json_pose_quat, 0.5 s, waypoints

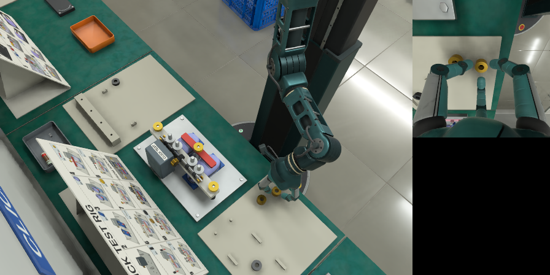R 270 244 32, 0 0 -100, -87 50 0, 38, tips 0 -27 152, 24 14 153, -23 14 152. Base. Camera 732 405 1051, -35 -37 -86, -76 65 3
{"arm": {"position": [0.270, 0.244, 0.032], "rotation": [0.001, 0.502, -0.865, 0.002], "gripper": 0.038, "thumb": [0.000, -0.027, 0.152], "index": [0.024, 0.014, 0.153], "middle": [-0.023, 0.014, 0.152]}, "base": [0.000, 0.000, 0.000]}

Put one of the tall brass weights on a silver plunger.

{"arm": {"position": [0.270, 0.244, 0.017], "gripper": 0.037}}
